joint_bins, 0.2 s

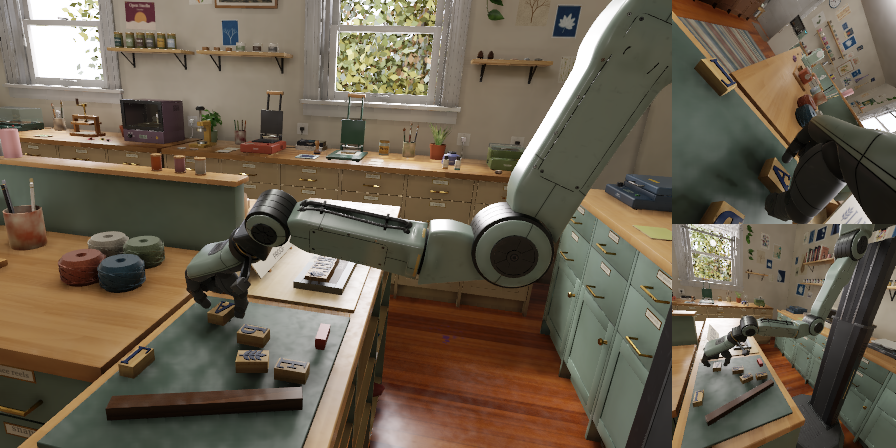R joints 0 13 83 -24 -57 5, 688 -70 896, 4 -36 -93, 99 -9 8, 34, tips 19 18 148, 19 90 150, 9 53 81, -14 50 72. Torso joints 778. Base. Camera 331 595 1305, 20 -93 -31, -97 -22 4

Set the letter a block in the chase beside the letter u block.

133 127 143 146 121 104 109 128 126 128 128 134 128 127 127 132 127 128 130 128 128 128 128
